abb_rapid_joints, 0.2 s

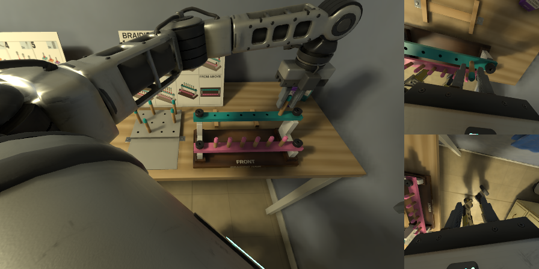R joints 95 59 -82 130 -80 98 100, 326 -203 232, 0 0 -100, -47 -88 0, 42. L joints 85 13 -78 67 81 -98 91, 532 55 186, 0 0 -100, 62 -79 0, 27. Torso joints 467. Base. Head 37 53. Camera 100 45 493, 49 37 -79, 60 -80 0
T_ROB_R: MoveAbsJ [95.1,59.1,-82.1,130.2,-80.1,97.7,100.1], vmax, fine, tool0;
T_ROB_R: g_MoveTo 42.0;
T_ROB_L: MoveAbsJ [84.9,13.1,-78.1,66.9,81.4,-97.9,90.8], vmax, fine, tool0;
T_ROB_L: g_MoveTo 26.7;
Set_torso [467.4];
Set_base [0.0,0.0,0.0];
Set_head [37.0,52.6];

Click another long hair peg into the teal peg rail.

T_ROB_L: MoveAbsJ [87.5,13.7,-76.2,67.6,82.9,-101.2,91.2], vmax, fine, tool0;
Set_base [0.0,0.1,0.0];
